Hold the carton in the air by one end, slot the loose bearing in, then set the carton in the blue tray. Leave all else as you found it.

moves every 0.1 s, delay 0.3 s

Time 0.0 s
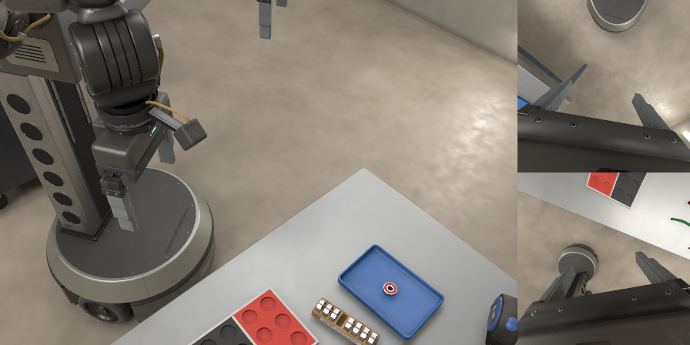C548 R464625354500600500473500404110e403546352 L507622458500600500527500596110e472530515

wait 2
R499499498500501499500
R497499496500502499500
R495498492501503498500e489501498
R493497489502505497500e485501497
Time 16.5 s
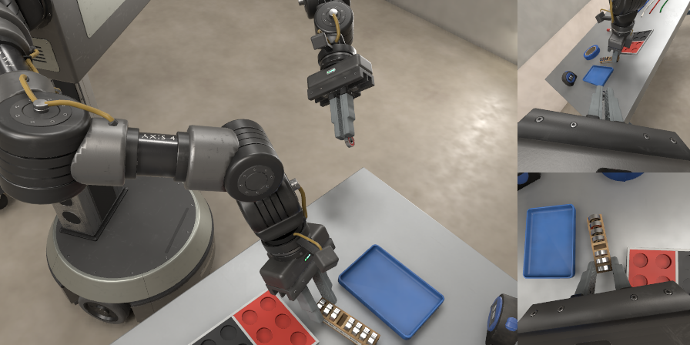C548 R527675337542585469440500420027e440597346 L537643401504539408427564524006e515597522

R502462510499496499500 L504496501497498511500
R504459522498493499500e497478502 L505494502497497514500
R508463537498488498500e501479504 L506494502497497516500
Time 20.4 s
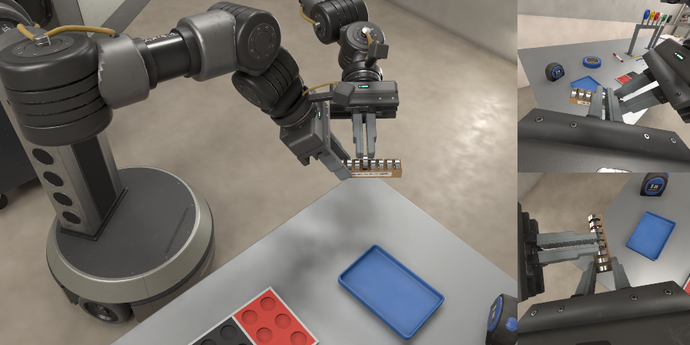C548 R537646386561579492492496400027e447582354 L543639385495527404401510508006e506611504

hold
hold
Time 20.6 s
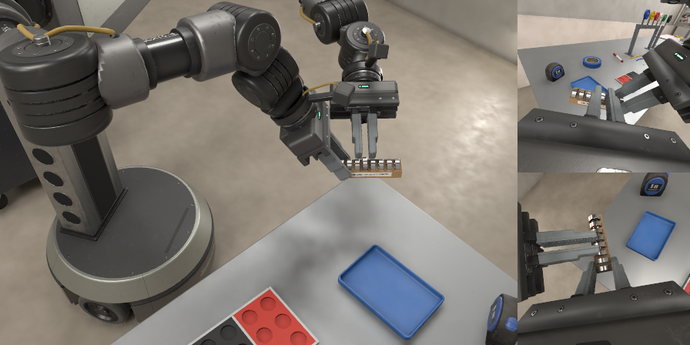C548 R537647385561579492492496400027e447582354 L543639385495527404401510508016e506611504

hold
hold
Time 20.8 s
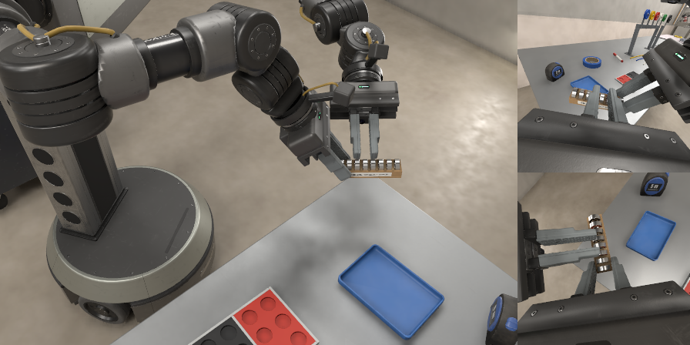C548 R537647385561579492492496400027e447582354 L543639385495527404401510508013e506611503

hold
L500494504
L499489509
L500486520
R500499500 L501488529
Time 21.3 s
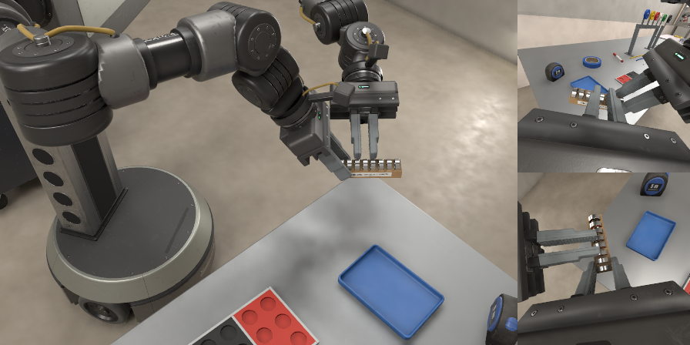C548 R537647386561579492492496400027e447582354 L543639385495527404401510508013e506611503

R502501494500503501500 L503488538
R505503485501508501500 L502489540
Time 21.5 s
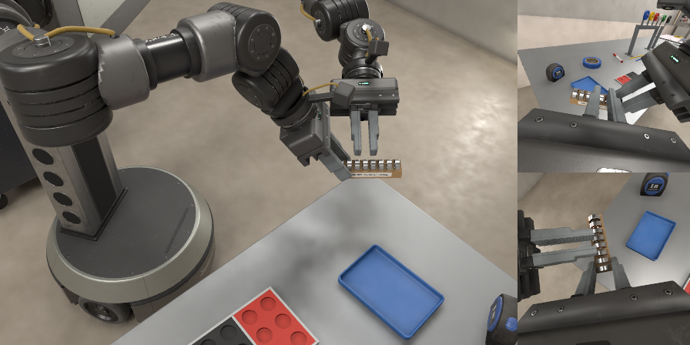C548 R537647385561579492492496400027e447582354 L543637386495527404401510508013e507609506

R507506474502513502500 L502491538
R509507468502516502500 L501492532500500500527
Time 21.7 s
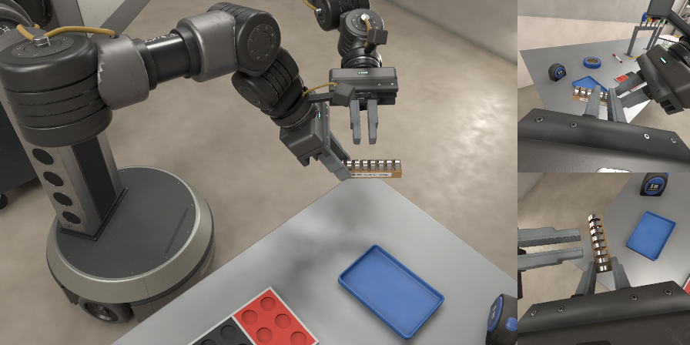C548 R537647385561579492492496400027e447582354 L543635392496527404401510507013e511607513

R510508465502517502500 L501494524
R510508464502517502500 L501496517
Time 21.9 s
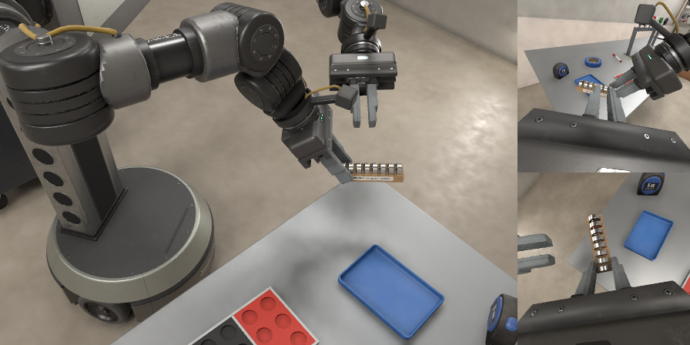C548 R537647383560579490488497401027e447582354 L544632400496527404401510507013e515605522

R510508464502518502500 L500498509
R510509464501518502500e513504511
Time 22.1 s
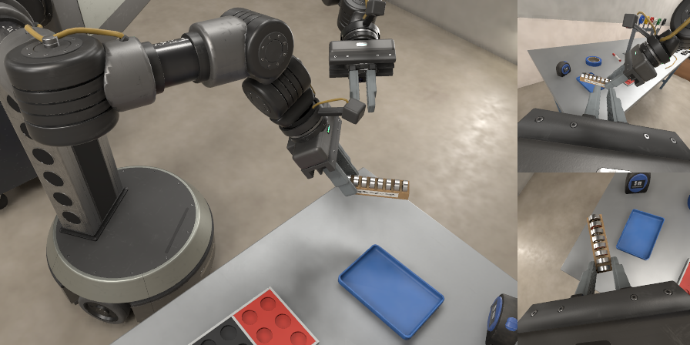C548 R539649377557581485477498403027e449583355 L544631406496527404401510507013e517604530

R510512465501518502500e514504513 L499500500
R509516466501517502500
